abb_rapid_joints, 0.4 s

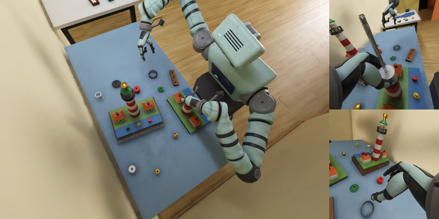R joints 88 126 -53 122 155 -60 26, 460 -300 201, -13 41 -90, 96 30 0, 40, tips 13 3 105, 13 75 106, 5 37 62. L joints 86 59 -32 132 120 -85 75, 400 23 157, -36 -30 -88, -63 78 0, 35, tips 12 -14 104, 17 -61 105, 3 -63 105. Torso joints 75. Base. Camera 712 222 819, -24 -31 -92, -85 52 5
T_ROB_R: MoveAbsJ [87.6,125.6,-52.8,122.0,154.5,-60.5,26.0], vmax, fine, tool0;
T_ROB_R: g_MoveTo 40.0;
T_ROB_R: Set_thumb [12.5,3.4,104.5];
T_ROB_R: Set_index [12.8,75.2,105.6];
T_ROB_R: Set_middle [5.2,36.7,62.1];
T_ROB_L: MoveAbsJ [86.1,58.8,-32.2,132.5,120.3,-84.8,75.1], vmax, fine, tool0;
T_ROB_L: g_MoveTo 35.2;
T_ROB_L: Set_thumb [12.3,-14.3,104.5];
T_ROB_L: Set_index [17.3,-61.2,105.1];
T_ROB_L: Set_middle [3.0,-63.0,104.9];
Set_torso [75.4];
Set_base [0.0,0.0,0.0];

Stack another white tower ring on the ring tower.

T_ROB_R: MoveAbsJ [87.5,125.4,-52.8,122.0,154.4,-60.4,26.0], vmax, fine, tool0;
T_ROB_R: g_MoveTo 40.2;
T_ROB_R: Set_thumb [12.6,3.4,104.5];
T_ROB_R: Set_index [12.9,75.4,105.6];
T_ROB_R: Set_middle [5.7,36.6,61.8];
T_ROB_L: MoveAbsJ [83.3,58.3,-33.0,133.4,117.2,-83.8,74.1], vmax, fine, tool0;
T_ROB_L: g_MoveTo 20.5;
T_ROB_L: Set_thumb [14.8,-43.4,95.8];
T_ROB_L: Set_index [16.8,-41.6,99.2];
T_ROB_L: Set_middle [3.5,-52.9,102.0];
